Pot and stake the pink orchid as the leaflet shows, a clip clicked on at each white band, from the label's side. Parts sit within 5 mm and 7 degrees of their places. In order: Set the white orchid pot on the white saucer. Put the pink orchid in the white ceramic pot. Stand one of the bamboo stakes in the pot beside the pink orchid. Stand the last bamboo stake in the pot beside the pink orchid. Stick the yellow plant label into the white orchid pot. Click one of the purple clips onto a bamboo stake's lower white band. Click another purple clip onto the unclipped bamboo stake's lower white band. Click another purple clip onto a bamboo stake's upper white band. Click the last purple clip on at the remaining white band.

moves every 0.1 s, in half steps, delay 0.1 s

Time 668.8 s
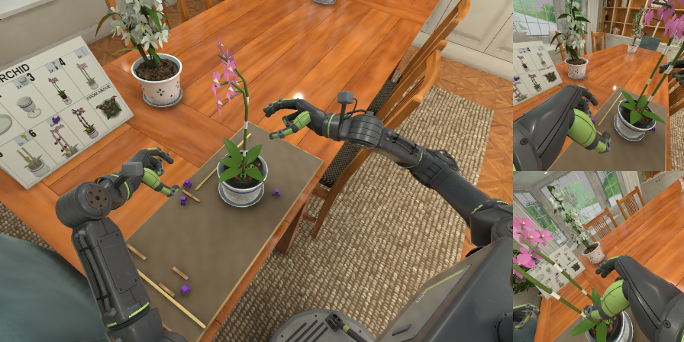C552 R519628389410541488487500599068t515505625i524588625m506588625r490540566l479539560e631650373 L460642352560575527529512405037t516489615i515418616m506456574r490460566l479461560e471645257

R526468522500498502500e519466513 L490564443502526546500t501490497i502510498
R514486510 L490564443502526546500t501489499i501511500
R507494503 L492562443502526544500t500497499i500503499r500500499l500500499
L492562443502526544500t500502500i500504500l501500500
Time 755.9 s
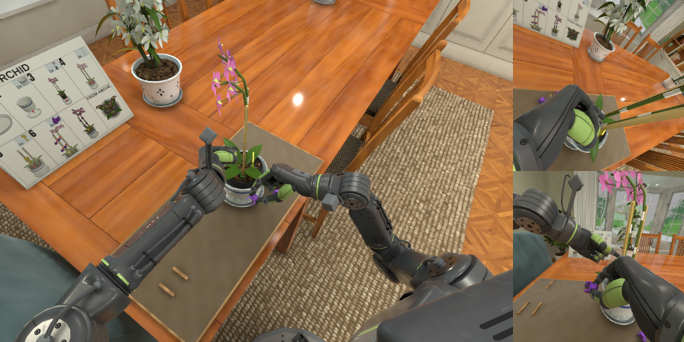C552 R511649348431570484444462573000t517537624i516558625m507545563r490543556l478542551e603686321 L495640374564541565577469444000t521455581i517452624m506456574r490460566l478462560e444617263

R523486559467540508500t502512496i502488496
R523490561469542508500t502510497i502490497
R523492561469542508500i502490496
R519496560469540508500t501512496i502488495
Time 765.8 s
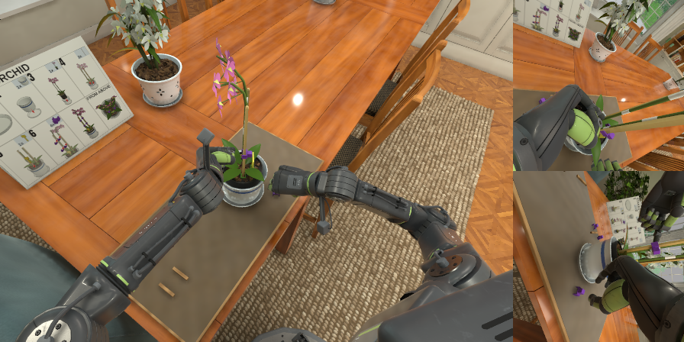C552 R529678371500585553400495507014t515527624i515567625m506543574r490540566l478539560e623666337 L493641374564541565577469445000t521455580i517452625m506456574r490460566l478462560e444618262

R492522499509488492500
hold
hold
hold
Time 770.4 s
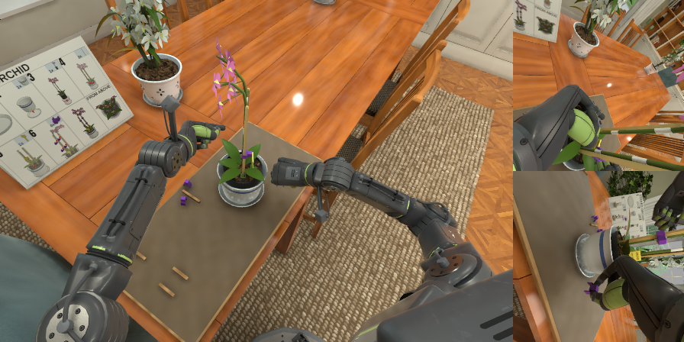C552 R531677380500586550401494510001t515534624i516556625m506544565r490542557l478541552e623664338 L486633386583531546555463425000t521455580i517452625m506456574r490460566l478462560e450621269

R517440513466528528500 L532502494516518485500
R510448512466530528500 L523500490506508491500
R504452510466530528500
R500458510466530528500
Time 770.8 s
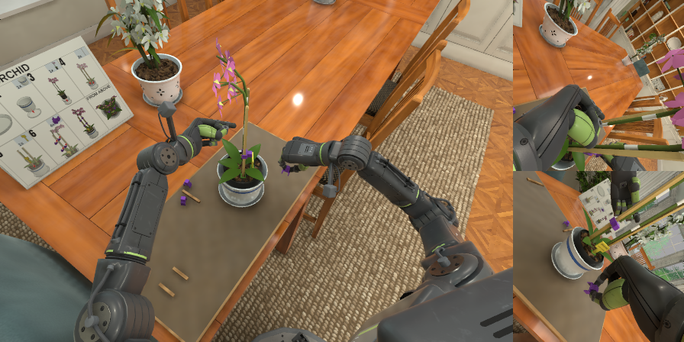C552 R534664382489595529408479534002t516534624i516556625m506545563r490543556l478542551e623662340 L493632386592518534539466414000t521455580i517452625m506456574r490460566l478462560e454631272

R496462511466530528500
R492466510469530530500
R487468508469532530500
R485470507468532528500
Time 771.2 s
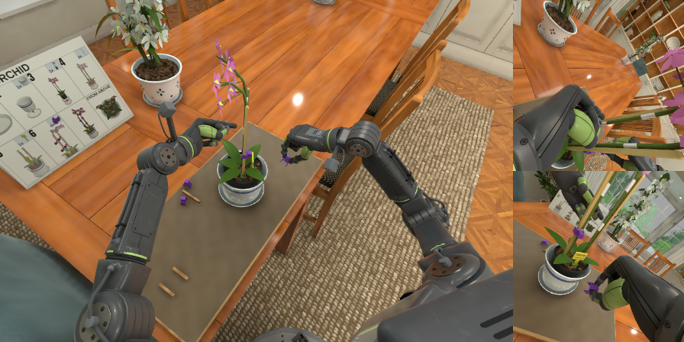C552 R532655384472595509425472559002t516534624i516556625m506545563r490543556l478542551e619664340 L493632386592517534538466414000t521455580i517452625m506456574r490460566l478462560e454631272

R485470507469532530500
R483472509471532530500e456514506
R483474507471532530500
R481474507471532530500
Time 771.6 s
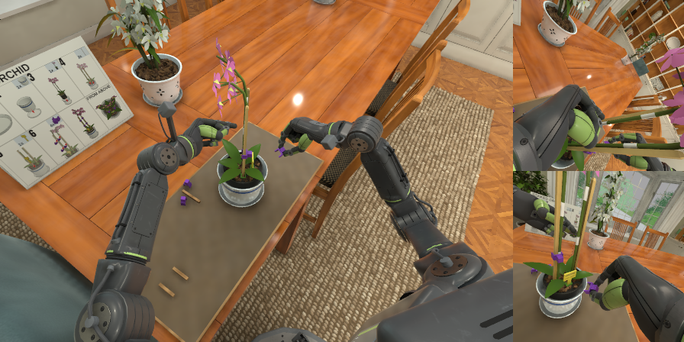C552 R528648386452588497447474581002t516534624i516556625m506545563r490543556l478542551e612668340 L493632386592518534538466414000t521455580i517452625m506456574r490460566l478462560e454631272

R481472507471532532500
R481472507471532532500
R479474506471532530500
R475476506473532529500
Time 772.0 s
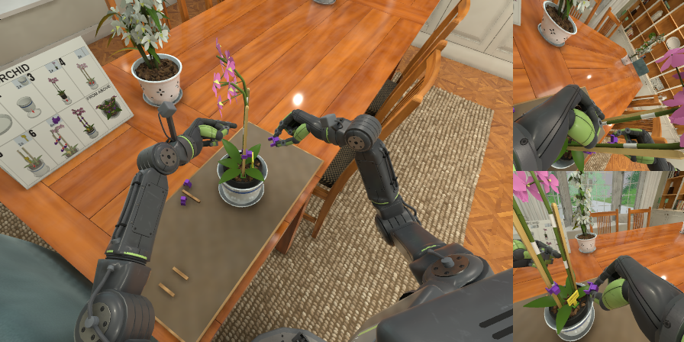C552 R523642388432573493474484595002t516534624i516556625m506545563r490543556l478542551e603672340 L493632386592518534538466414000t521455580i517452625m506456574r490460566l478462560e454631272

R468478506473530529500
R462488501481520520500
R463500496493508507500
R475506496t500510497l500500499
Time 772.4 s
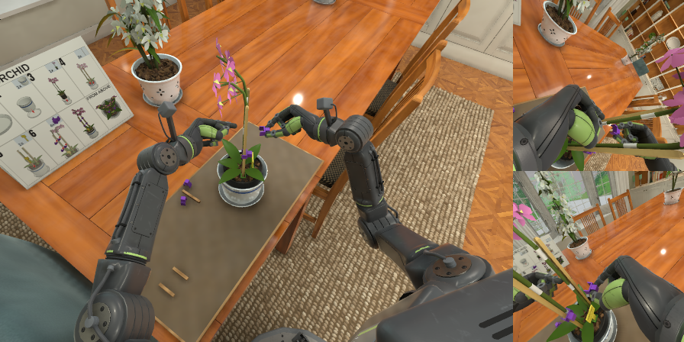C552 R516637389418558496495499600002t516534624i516556625m506545563r490543556l478542551e592674339 L493632386592518534538466414000t521455580i517452625m506456574r490460566l478462560e454631272

R489504498
R498502498500500500500
hold
R499500496
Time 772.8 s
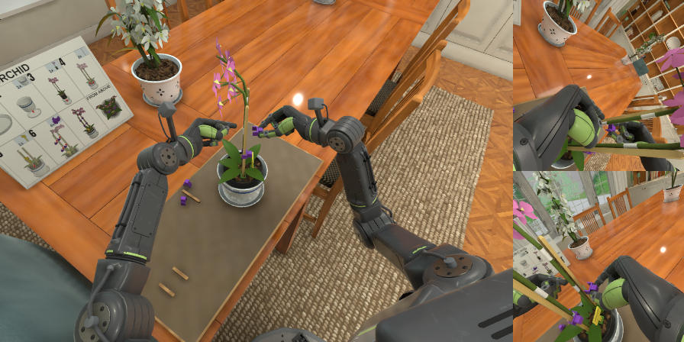C552 R512637389418557497496500600002t515534624i516556625m506545563r490543556l478542551e589674339 L493632386592518534538466414000t521455580i517452625m506456574r490460566l478462560e454631272

hold
hold
hold
R495498495
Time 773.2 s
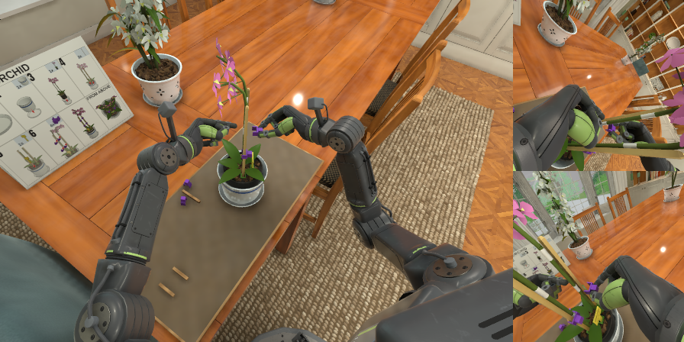C552 R512637389418557496496500600002t515534624i516556625m506545563r490543556l478542551e589674339 L493632386592518534538466414000t521455580i517452625m506456574r490460566l478462560e454631272

R491496494498500502500
R489494494
R489496494498500500500
R493498495
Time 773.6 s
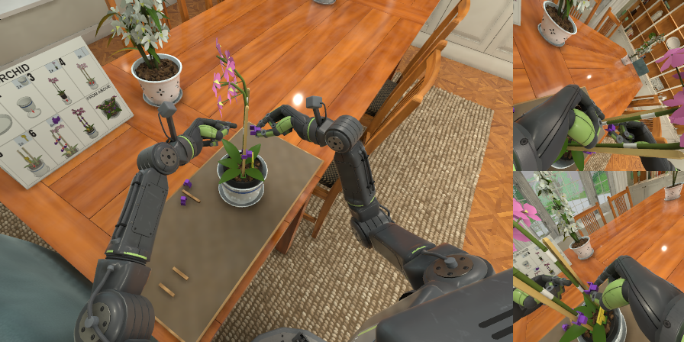C552 R510636389418556496496501600002t515534624i516556625m506545563r490543556l478542551e588674339 L493632386592518534538466414000t521455580i517452625m506456574r490460566l478462560e454631272

hold
hold
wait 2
R494500499502498500500 L507504495
R486500498502498498500 L513506496
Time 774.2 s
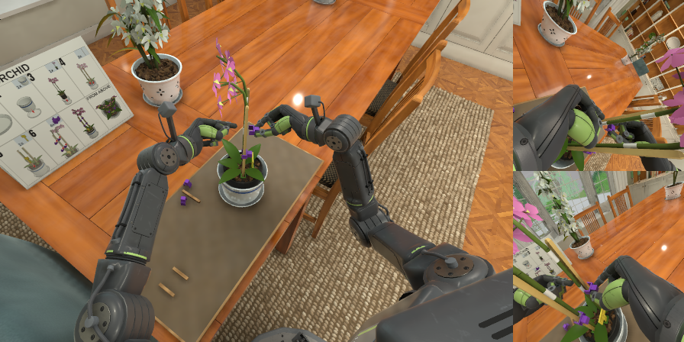C552 R510636389418557496496502600002t515534624i516556625m506545563r490543556l478542551e587673339 L493632386592518534538466414000t521455580i517452625m506456574r490460566l478462560e454631272

R483500497502500498500 L513506496
R485500497 L513504496e498484502
R487500496
R489500496
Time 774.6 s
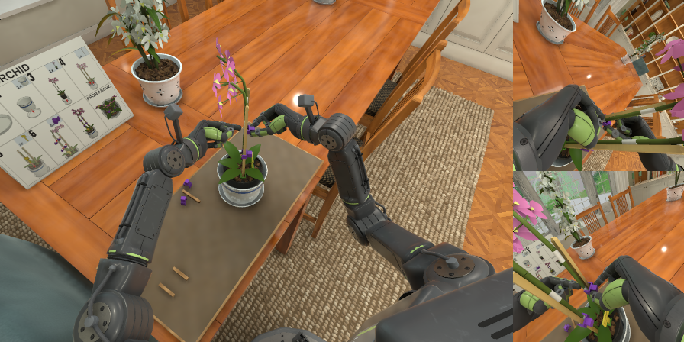C552 R507636389418558496495501600002t515534624i516556625m506545563r490543556l478542551e585672340 L496633385592518534538466414000t521455580i517452625m506456574r490460566l478462560e454631272

R491500497 L506502497
R493502497 L514502498
R493502497 L518500501
R493502495t501511496i502489496 L518500501i500501500
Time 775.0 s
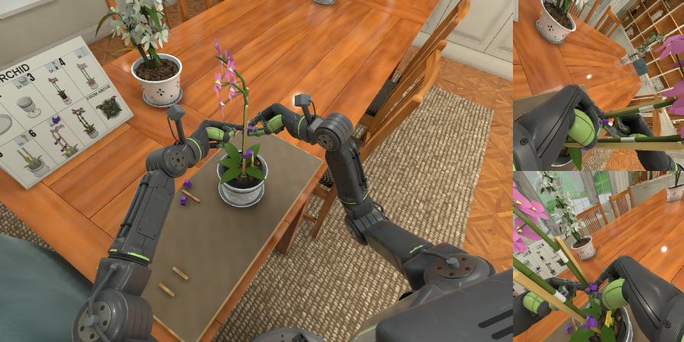C552 R505636389418558496496501600002t514534624i516556625m506545563r490543556l478542551e584672340 L497633386592517535539466414000t521455580i517452625m506456574r490460566l478462560e454630272

R491502494t502513496i502487495 L522500500
R489502494t504516495i503485494 L524500500
Rt504518493i503483492 L524500500
Rt505521492i504480491 L522500498
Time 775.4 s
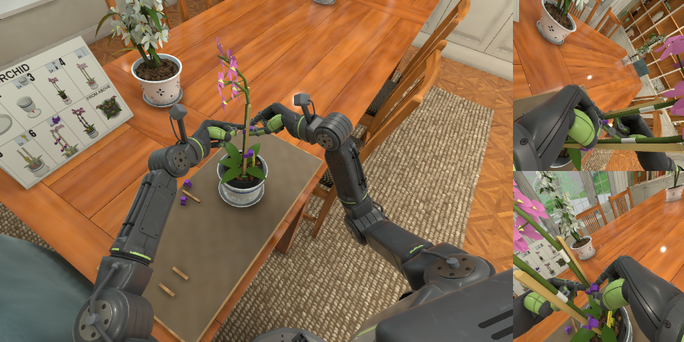C552 R505636389419558497496501600001t513534624i516556625m506545563r490543556l478542551e583672340 L498633386592518536540466415000t521456580i517453624m506456574r490460566l478462560e454630272

R492502491t505523491i504478490 L511500494i500499500
R494502491 L499500492
R497502494 L490500492
R501500496 L483500493
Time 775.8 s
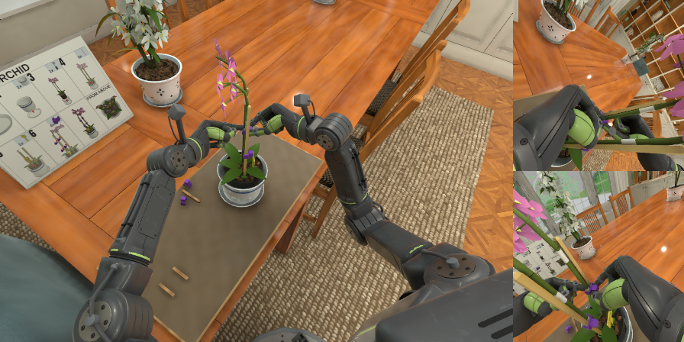C552 R505636389418558496496501600001t514534624i517555625m506545563r490543556l478542551e583672340 L497633386592518534539466414000t521456580i518454624m506456574r490460566l478462560e454630272

Rt503520493i502482492m500500499 L479500494
R504500497t503513496i501489496 L479500496
Rt502510497i501492497 L483500497
Rt503510497 L487500496i500498501
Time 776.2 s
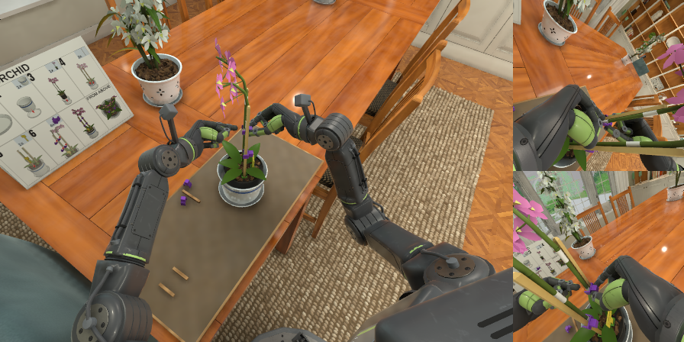C552 R505636389418558496495501600001t515534624i516556625m506545562r490543556l478542551e584672340 L493633385592518534538466414000t521456580i518454624m506456574r490460566l478462560e454631271

hold
hold
hold
hold
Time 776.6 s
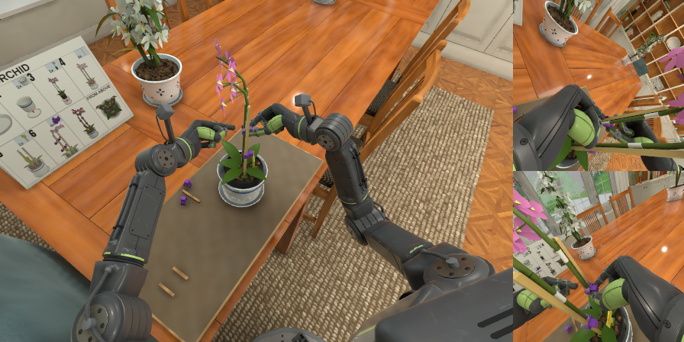C552 R505636389418558496495501600002t515534624i516556625m506545562r490543556l478542551e584672340 L492633385592518534538466414000t521456580i518452625m506456574r490460566l478462560e454631271

hold
Rt502507498i501494498
Rt500502499i500498499
Rt500499500i500501500
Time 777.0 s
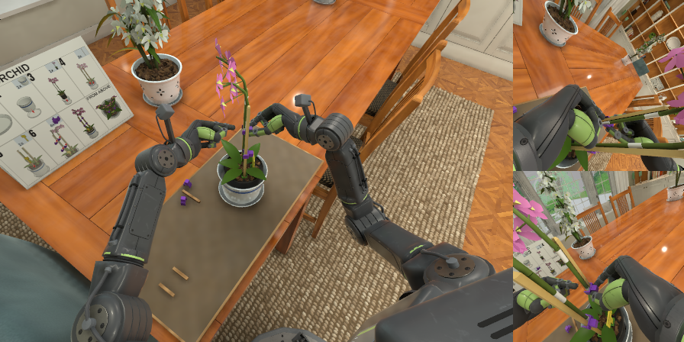C552 R505636389418558496495501600002t515533624i516556625m506545562r490543556l478542551e584672340 L492633385592518534538466414000t521456580i518452625m506456574r490460566l478462560e454631271

Rt500497500i500503500
Rt500495500i499506500m500500501
Rt501493500i499509500m500500502r500500503l500499501
R499502496t500496500m500499507r500499504l501498505
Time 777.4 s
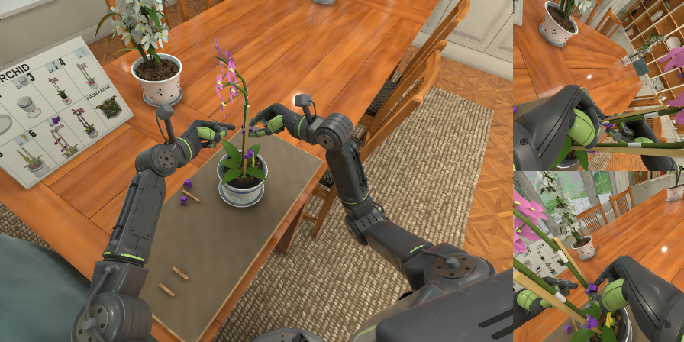C552 R505636389418558496495501600008t515529624i516560625m506545563r490543556l478542551e584672340 L492633385592518534538466414000t521456580i518452625m506456574r490460566l478462560e454631271

Rm500499505r500498507l501497505
R501500496m500499507l501499506
R510494498m500500505r500500503
R520488498m500500505r500500502l500501503
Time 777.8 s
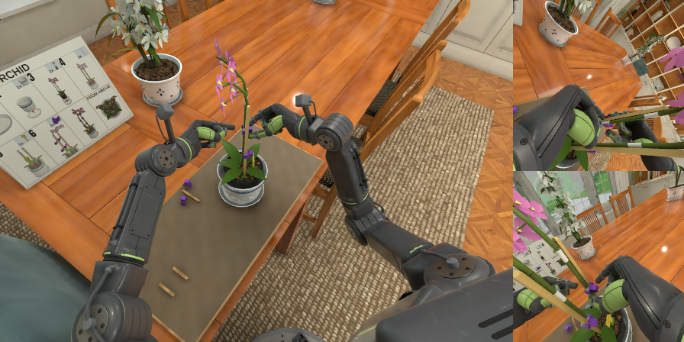C552 R506635389418558496495501600014t515526624i515567625m506543571r490541563l479539557e584672340 L492633385592518534538466414000t521456580i518452625m506456574r490460566l478462560e454631271

R530480499m500500502r500500502l500500502
R532478498m500500502
R528482499r500499501
R518488499r500499501
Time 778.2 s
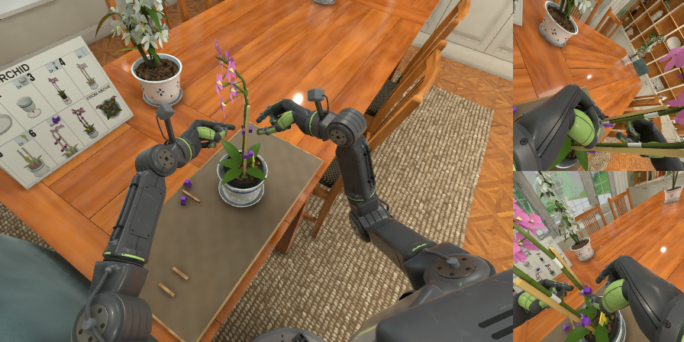C552 R512631389418557496496501600014t515526624i515567625m506543574r490541565l478539559e586671342 L492633385592518534538466414000t521456580i518452625m506456574r490460566l478462560e454631271

R510494498
hold
hold
hold
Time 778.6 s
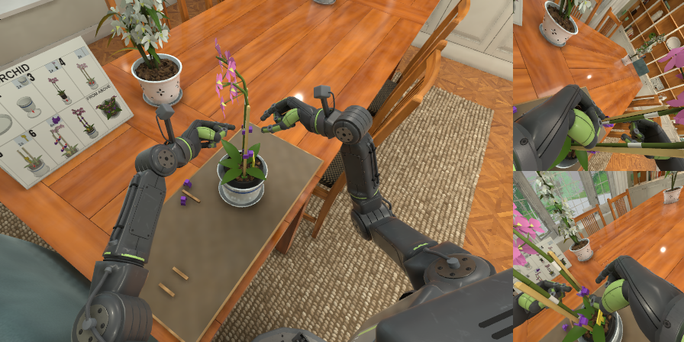C552 R514630389418558496495501600014t515526624i515567625m506543574r490540566l478539559e587670342 L492633385592518534538466414000t521456580i518452625m506456574r490460566l478462560e454631271

hold
hold
R498502476502494498500 L488484488498502502500
R496504452501486496500 L473462476493502507500
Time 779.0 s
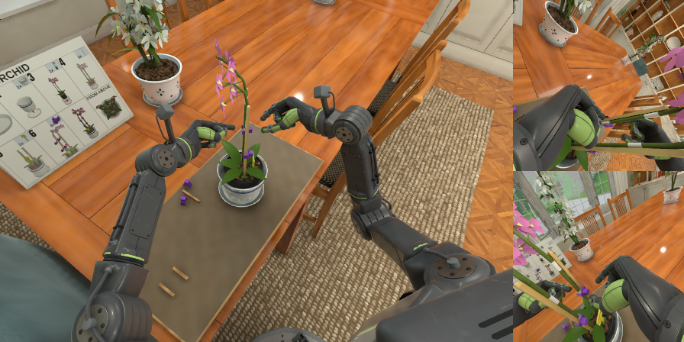C552 R514630389418558496495501600014t515526624i515567625m506543574r490540566l478539559e587670342 L492633385592518534538466414000t521456580i518452625m506456574r490460566l478462560e454631271

R493506424503480495500 L460438458490504512500
R489508404505474493500 L453426443486504515500
R488512395509474492500 L449424432485504517500e465416463
R483518393513476492500e493506495 L454430423487504517500
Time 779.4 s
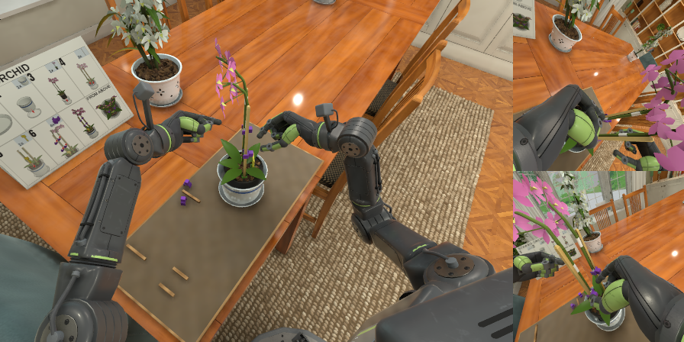C552 R512631372423561485479498598014t515526624i515567625m506543574r490540566l478539559e588672341 L482620376591529530540462416000t521456580i518452625m506456574r490460566l478462560e448621267

R479524394515478491500 L462440411490504514500
R474532397519482491500 L470456402492502514500
R467536402527488489500 L481460392496502513500e457460416
R457548408532494486500 L490476386500500510500e457474406
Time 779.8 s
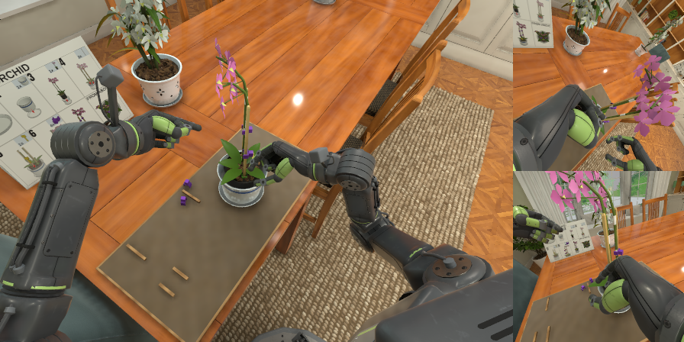C552 R507637350429569483465488593014t515526624i515567625m506543574r490540566l478539559e588675337 L474608357587540527543461419000t521456580i518452625m506456574r490460566l478462560e438610254

R448558426535500482500 L504492386503500506500e462488401
R439568444539508479500 L519506387506498501500
R433572467542514474500 L536522394509498494500
R433570489539516469500 L550532406512498488500
